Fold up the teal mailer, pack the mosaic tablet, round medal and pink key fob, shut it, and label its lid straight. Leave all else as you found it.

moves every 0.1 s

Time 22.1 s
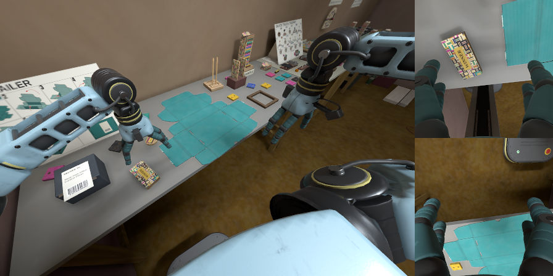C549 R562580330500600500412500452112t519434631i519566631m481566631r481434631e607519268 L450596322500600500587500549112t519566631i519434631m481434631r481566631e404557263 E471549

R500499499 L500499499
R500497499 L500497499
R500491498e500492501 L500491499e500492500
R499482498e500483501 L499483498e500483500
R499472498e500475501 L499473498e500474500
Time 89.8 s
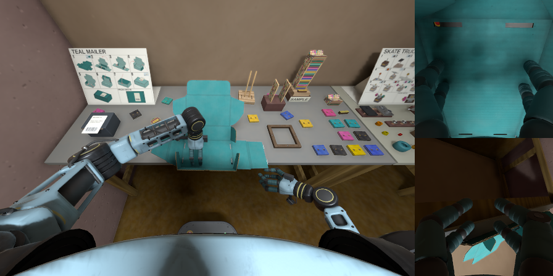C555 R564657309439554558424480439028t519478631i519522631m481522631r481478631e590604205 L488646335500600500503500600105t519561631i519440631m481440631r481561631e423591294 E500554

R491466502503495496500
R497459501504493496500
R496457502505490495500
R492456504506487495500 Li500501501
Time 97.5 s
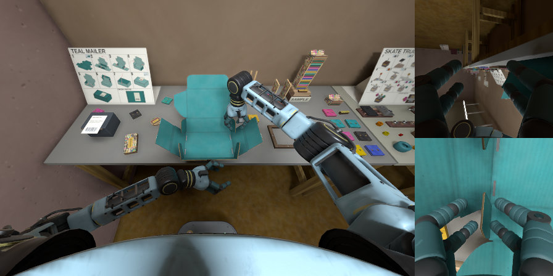C555 R534629362509600499400509495037t519469631i519522631m481514630r481486630e573578300 L515640302585547523473501596059t519538631i519463631m481462632r481538631e402608251 E500554

Rm500488496r500512496
Rm500489497r500510497
Rm500490497r500510497
Rm500489496r500510497
Rm500489495r500510496
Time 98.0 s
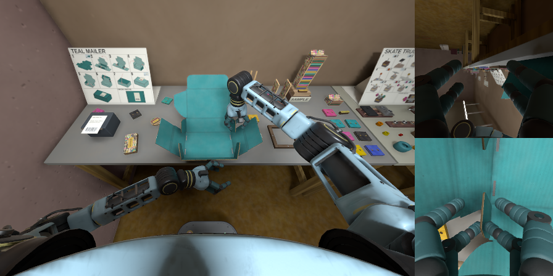C555 R534629362509600500400509495039t519467631i519523631m481507629r481492629e573578300 L515640302585547523473501596059t519538631i519463631m481462632r481538631e402608251 E500554

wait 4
R501500499
hold
hold
R497502484500501498500
R494505470500502496500 L500499501
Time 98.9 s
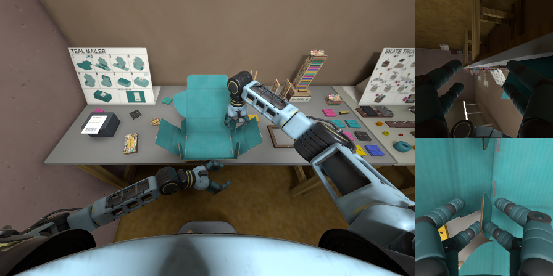C555 R534629362509600500400509496039t519467631i519523631m481507629r481492629e574578300 L515640302585547523473501596059t519538631i519463631m481462632r481538631e402608251 E500554

R494510464 L499499508
R495514467 L499498518
R497517473 L499497526
R497517477 L499497529
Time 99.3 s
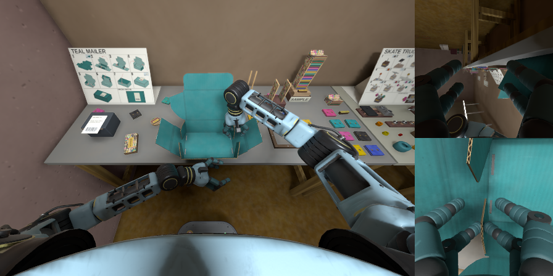C555 R532632352512599500401512497039t519467631i519523631m481506628r481492629e578583297 L514640307585547523473501596059t519538631i519463631m481462632r481538631e402608255 E500554

R498513484 L499498526
L499499520
L499499516e504500508
L500499512r500501500
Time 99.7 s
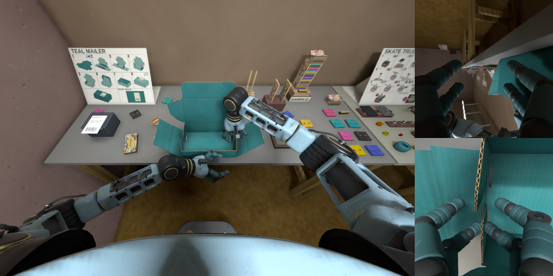C555 R531635348512599500401512497039t519467631i519523631m481506628r481492629e579585295 L514639314585547523473501596059t519538631i519463631m481462632r481537631e403607259 E500554

R501500498500500500500 L500499509
hold
hold
Lr500501500
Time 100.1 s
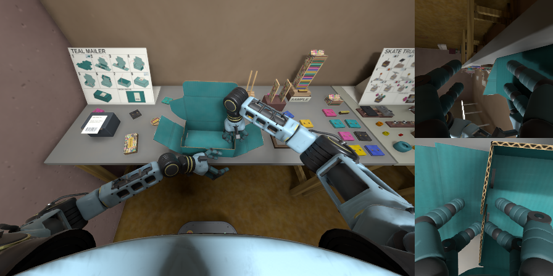C555 R532635348512599500401512497039t519467631i519523631m481506628r481492629e580585295 L514639316585547524473501596059t519538631i519463631m481462632r481538631e404607260 E500554

hold
hold
Rt500515500i500493501
Ri500488497
Rt500515499i500488497
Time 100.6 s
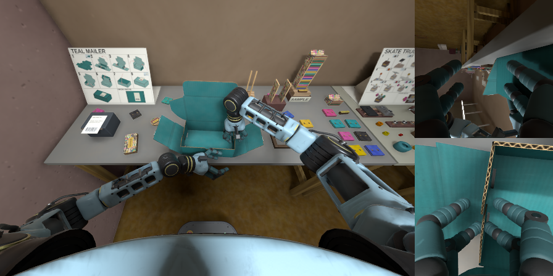C555 R532635348512599500401512497024t519478632i519518631m481506628r481492629e580585295 L514639316585547524473501596059t519538631i519463631m481462632r481538631e404607260 E500554

Rt500516498i500488496
Rt500515497i500490497
Rt500513497i500490497
R500500499t500509498i500490497
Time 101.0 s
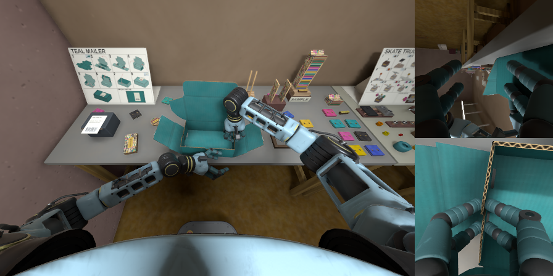C555 R532635348512599500401512497000t519493630i519508628m481506628r481492629e580585295 L514639316585547524473500596059t519538631i519463631m481462632r481538631e404607260 E500554

hold
hold
hold
R500502499500502501500 L489494486t500494500i500506500m500505500r500494500
R500503499500505502500 L477489476499500499500t500488500i500512500m500512500r500488500
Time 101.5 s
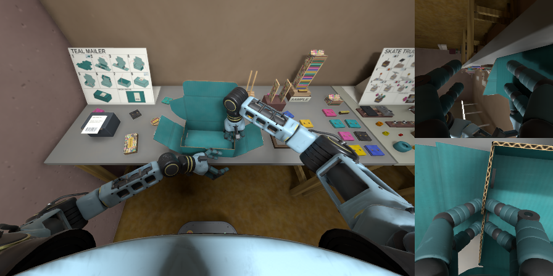C555 R532635348512599500401512497000t519493631i519508629m481506628r481492629e580585295 L513639316585547524473501596057t519537631i519463631m481463632r481538631e403607260 E500554

R501504499500507503500 L459488478493496498500t500488500i500512500r500488500
R501505498500507503500 L446491488485493496500t500488500i500512500m500513500r500488500
R501505499500505502500 L437494499479490494500t500488500i500513500m500513500r500488500
R501505499500503501500 L434495505475488493500t500499499i500503499m500504499r500496499
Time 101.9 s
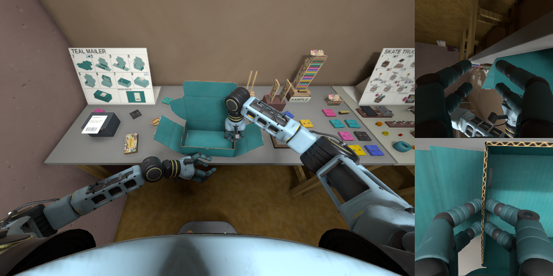C555 R532636348509600499400509504000t518493631i519508629m481506628r481492629e580586294 L499636311585548523468512594027t519521631i519478632m481477632r481523631e391598254 E500554

L433494507474487493500t500492498i500513496m500512496r500488497
L433493508474487493500t500496500i500504500m500505500r500495500
L433493507474487493500t500497501
L433492507474487493500t500498499i500504499m500504499r500496499
